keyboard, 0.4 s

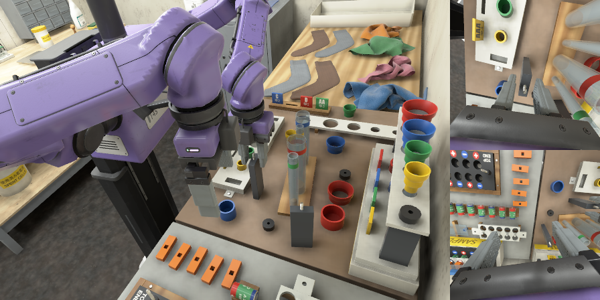R -66 326 323, 0 100 0, 20 0 98, 94. L -6 461 522, 0 100 0, 92 0 -38, 34. Base. Camera 583, -10 63 77, 99 16 0

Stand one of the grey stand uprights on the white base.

L> a1 f6
